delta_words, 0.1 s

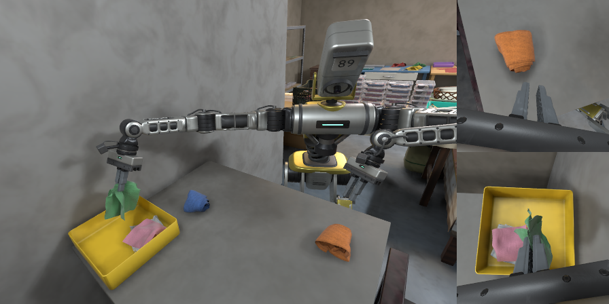R -415 427 629, -30 88 -37, -90 -13 42, 3. L 369 507 601, -43 88 -19, -40 0 92, 14. Base. Camera 637, -4 45 89, 100 8 0

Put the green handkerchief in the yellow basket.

R left 8 down 7 away 4 cw 1 tipleft 1 open 1 L right 0 B500500500
